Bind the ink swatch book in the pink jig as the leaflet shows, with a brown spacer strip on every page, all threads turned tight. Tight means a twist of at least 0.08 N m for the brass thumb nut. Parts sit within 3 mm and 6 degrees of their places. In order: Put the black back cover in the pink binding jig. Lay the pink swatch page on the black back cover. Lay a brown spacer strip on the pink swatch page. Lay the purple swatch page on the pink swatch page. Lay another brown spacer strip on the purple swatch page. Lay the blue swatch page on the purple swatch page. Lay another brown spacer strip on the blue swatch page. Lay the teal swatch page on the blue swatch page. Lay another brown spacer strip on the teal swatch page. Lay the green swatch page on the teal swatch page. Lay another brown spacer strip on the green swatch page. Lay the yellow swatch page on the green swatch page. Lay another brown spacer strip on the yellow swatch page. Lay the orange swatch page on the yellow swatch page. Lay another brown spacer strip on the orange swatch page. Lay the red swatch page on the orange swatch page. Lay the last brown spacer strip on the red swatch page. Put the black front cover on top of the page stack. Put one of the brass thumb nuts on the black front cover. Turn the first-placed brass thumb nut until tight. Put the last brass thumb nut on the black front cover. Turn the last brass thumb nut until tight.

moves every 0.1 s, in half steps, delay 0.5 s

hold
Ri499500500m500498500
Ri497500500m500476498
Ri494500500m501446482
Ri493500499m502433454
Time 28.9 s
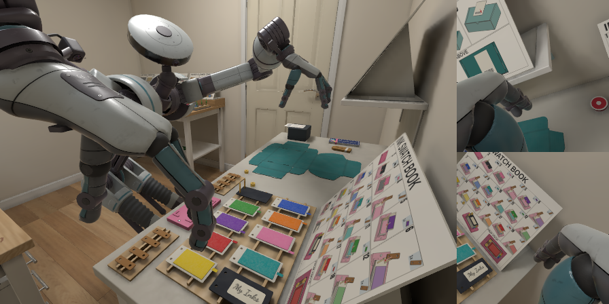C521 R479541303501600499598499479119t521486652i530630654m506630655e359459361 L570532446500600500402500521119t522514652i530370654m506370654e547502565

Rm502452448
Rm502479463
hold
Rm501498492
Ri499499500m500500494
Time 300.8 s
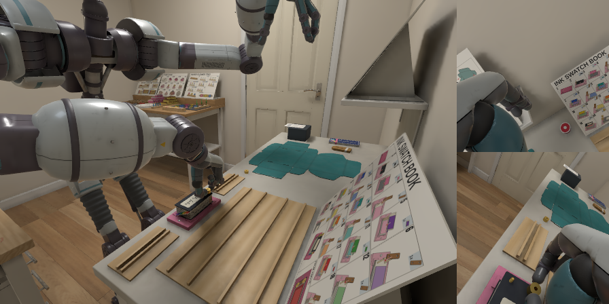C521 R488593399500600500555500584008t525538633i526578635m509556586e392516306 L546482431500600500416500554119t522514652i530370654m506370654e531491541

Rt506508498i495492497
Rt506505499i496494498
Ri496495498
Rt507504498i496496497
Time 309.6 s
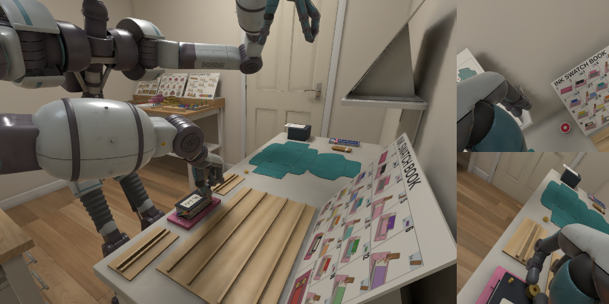C521 R488593399500600500555500584000t515545633i535570636m509556586e392516306 L546481431500600500416500554119t522514652i530370654m506370654e531491541

Rt503498499i500503500
Rt501496499i499505500
Rt499496500i500505500
Rt494498500i504502500
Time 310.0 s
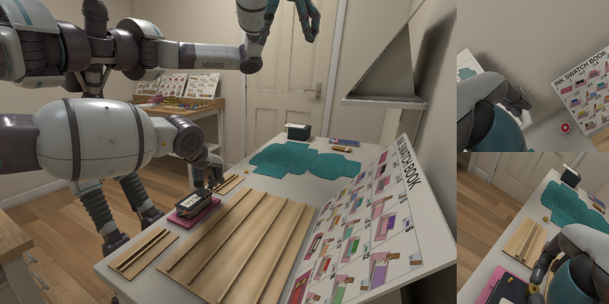C521 R489593399500600500555500584001t522542633i528573635m509556586e392516306 L547482431500600500416500554119t522514652i530370654m506370654e531491541

Rt490501500i510498500
Rt488504500i512495500
Rt491506500i508494500
Rt498507500i502494499
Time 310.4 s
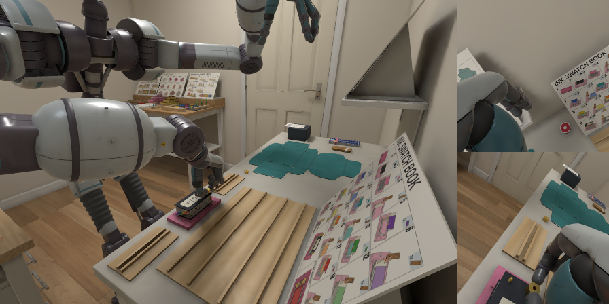C521 R488593399500600500555500584005t525540633i527575635m509556586e392516306 L546482431500600500416500554119t522514652i530370654m506370654e531491541

Rt504508499i497493498
Rt506508498i495492497
Rt506505499
Ri496495498
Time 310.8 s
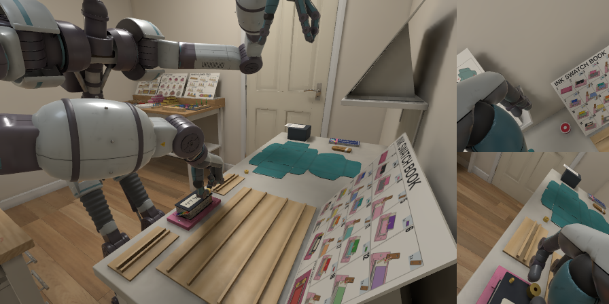C521 R488593399500600500555500584006t516539633i536575635m509556586e391516306 L546481431500600500416500554119t522514652i530370654m506370654e531491541

Rt507504498i496496497
Rt507504497i495496497
Rt508504497i495496497
Rt508504497i495495497
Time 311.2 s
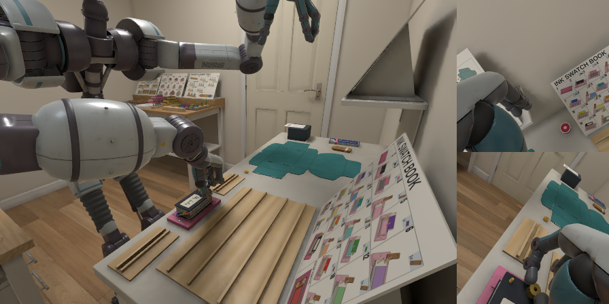C521 R488593399500600500555500584000t514546633i537569635m509556586e392516306 L546481431500600500416500554119t522514652i530370654m506370654e531491541

Rt508505497i495495497
Rt508506497
hold
Rt503499499i500502499
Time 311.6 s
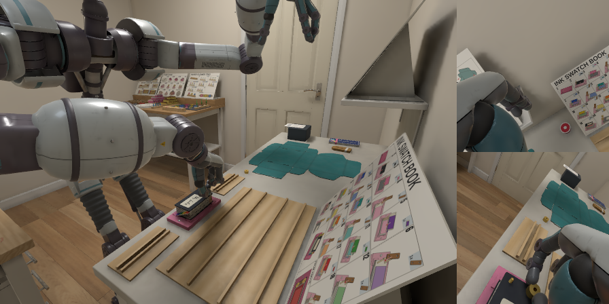C521 R488593399500600500555500584000t516544634i534571636m509556586e391516306 L546482431500600500416500554119t522514652i530370654m506370654e531491541

Rt501496500i499505500
hold
Rt497498500i503503500
R500500500t492500500i508500500
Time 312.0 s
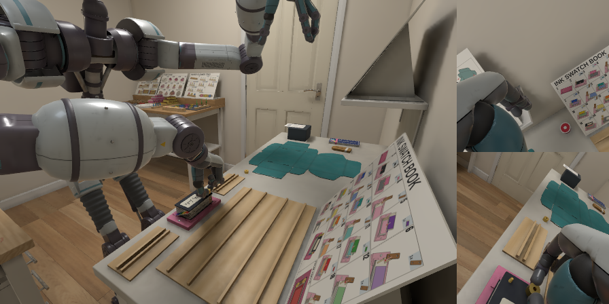C521 R488593399500600500555500584002t523542633i527572635m509556586e391516306 L547482431500600500416500554119t522514652i530370654m506370654e531491541

Rt487504500i511496500
Rt489505500i510495500
Rt495506499i505494499
Rt502507498i499493498
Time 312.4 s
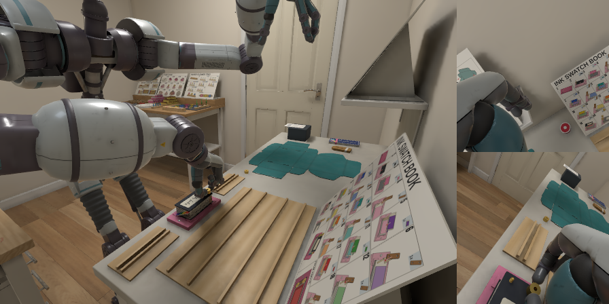C521 R488593399500600500555500584007t525538633i526577635m509556586e391516306 L546482431500600500416500554119t522514652i530370654m506370654e531491541

Rt506509498i495492497
Rt507506499i495493498
Ri496495498
Ri496496498
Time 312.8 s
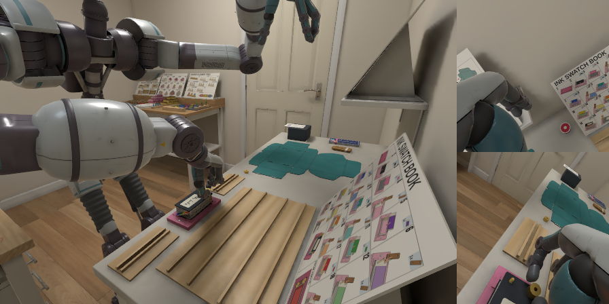C521 R488593399500600500555500584004t513541633i538574635m509556586e391516306 L546481431500600500416500554119t522514652i530370654m506370654e531491541

Rt507504498i496496497
Rt508504498i495496497
Rt509504497i495496497
Rt509505497i495495497
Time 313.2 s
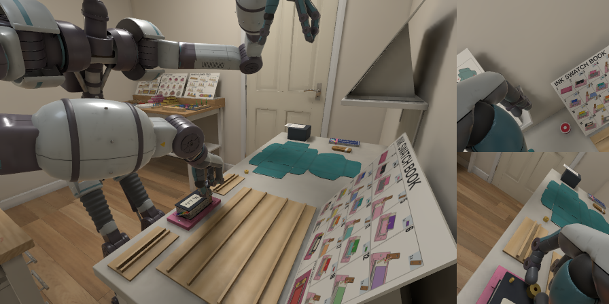C521 R488593399500600500555500584000t514546633i537569635m509556586e391516306 L546481431500600500416500554119t522514652i530370654m506370654e531491541

Rt508505497
Rt507506497
Rt504499500i499501500
Rt502497500i499504500
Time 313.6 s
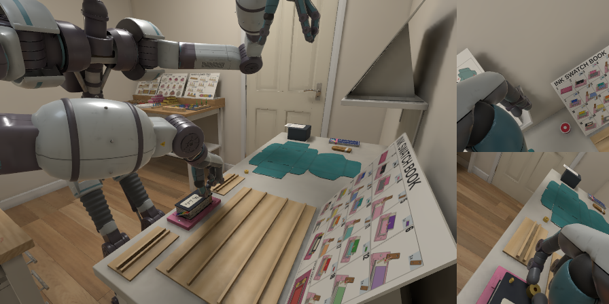C521 R488593399500600500555500584000t517544633i533571636m509556586e391516306 L546481431500600500416500554119t522514652i530370654m506370654e531491541

Rt502496500i499505500
Rt499497499i501504499
Rt494499500i506501500
Rt488502500i510497500
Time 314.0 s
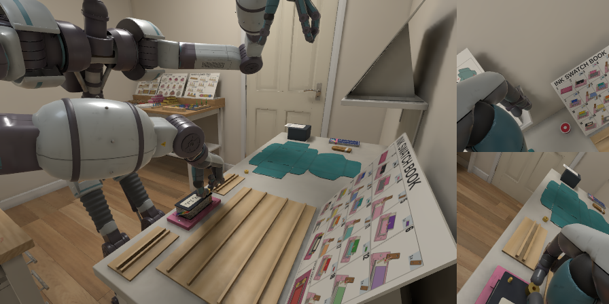C521 R489593399500600500555500584002t523542633i528572635m509556586e392516306 L547482431500600500416500554119t522514652i530370654m506370654e531491541

Rt487505500i511495500
Rt492506500i507494500
Rt499507499i501494499
Rt505508499i496492498
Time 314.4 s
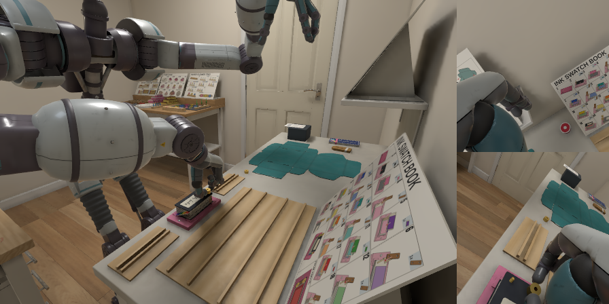C521 R488593399500600500555500584008t525538633i527577635m509556586e391516306 L546482431500600500416500554119t522514652i530370654m506370654e531491541

Rt506508498i494492497
Rt506505499i496495498
Rt506504498i496495497
Rt507504498i496496497
